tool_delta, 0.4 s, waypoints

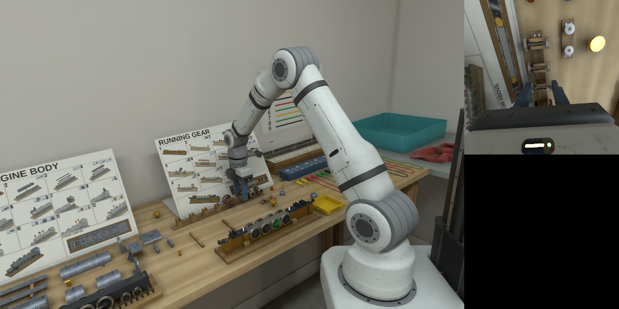R -10 511 1008, 0 100 -1, 53 -1 -85, 41. Base. Camera 1403, -3 33 94, 100 9 0

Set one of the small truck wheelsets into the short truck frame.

R500500497500500500460 B500500500
